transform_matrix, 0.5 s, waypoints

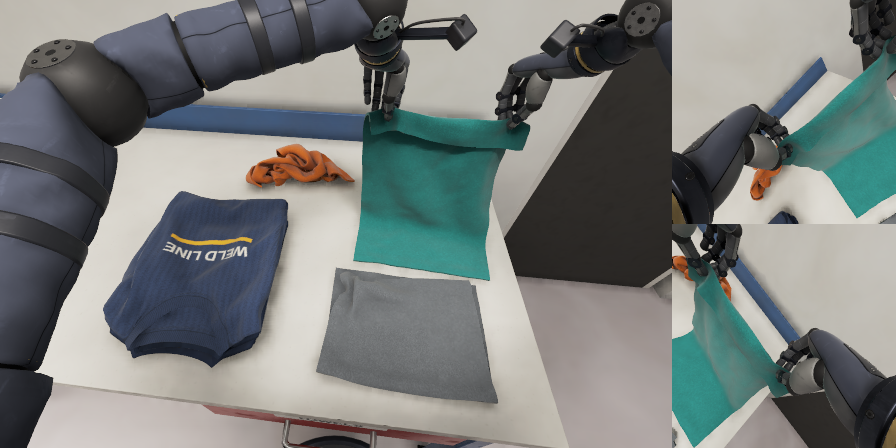R 650 -246 1093, 4 1 -100, 93 38 5, 2, tips 14 41 123, 21 58 125, 4 58 125, -13 55 122, -28 56 109. L 653 -36 1093, 5 -1 -100, -97 24 -5, 2, tips 16 -43 122, 21 -60 125, 4 -60 124, -12 -55 122, -28 -57 109. Base. Head 6 49. Camera 128 8 1379, 66 7 -75, 10 -100 0
right matrix: -0.376 0.926 0.044 0.650 0.927 0.376 0.014 -0.246 -0.004 0.046 -0.999 1.093; gripper: 0.002; thumb: 0.014 0.041 0.123; index: 0.021 0.058 0.125; middle: 0.004 0.058 0.125; ring: -0.013 0.055 0.122; little: -0.028 0.056 0.109
left matrix: -0.242 -0.969 0.045 0.653 -0.970 0.242 -0.009 -0.036 -0.002 -0.046 -0.999 1.093; gripper: 0.002; thumb: 0.016 -0.043 0.122; index: 0.021 -0.060 0.125; middle: 0.004 -0.060 0.124; ring: -0.012 -0.055 0.122; little: -0.028 -0.057 0.109
base: 0.000 0.000 0.000
head: 0.099 0.849

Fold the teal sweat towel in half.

right matrix: -0.376 0.926 0.046 0.684 0.927 0.375 0.014 -0.246 -0.005 0.048 -0.999 1.061; gripper: 0.000; thumb: 0.017 0.058 0.116; index: 0.020 0.048 0.121; middle: 0.004 0.053 0.122; ring: -0.013 0.054 0.122; little: -0.027 0.056 0.109
left matrix: -0.241 -0.969 0.048 0.686 -0.970 0.241 -0.010 -0.036 -0.002 -0.049 -0.999 1.062; gripper: 0.000; thumb: 0.017 -0.057 0.116; index: 0.020 -0.048 0.121; middle: 0.004 -0.057 0.123; ring: -0.012 -0.056 0.122; little: -0.028 -0.058 0.109
head: 0.097 0.850
